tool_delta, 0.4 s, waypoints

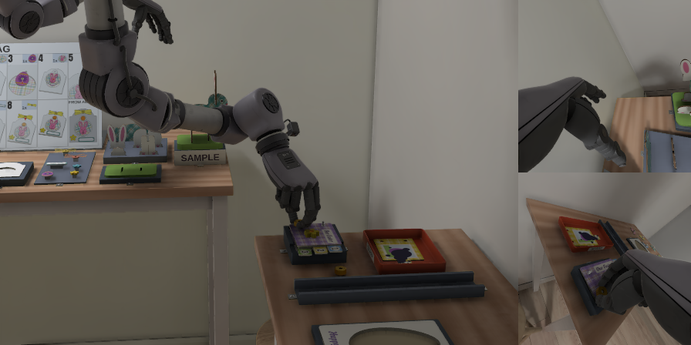R 77 560 1440, 1 100 1, 62 0 -78, 13, tips 14 33 124, 22 62 125, 5 61 125, -12 43 56, -28 40 51. L -287 327 2130, 0 100 0, -73 0 -68, 96, tips 15 12 123, 26 -105 124, 5 -106 125, -16 -106 122, -40 -102 103. Base. Camera 609, 0 31 95, 100 0 0

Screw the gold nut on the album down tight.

R501501500500499478503t501499499i500503500m500502499r500500500l500499501 L500500500500500500500 B500500500
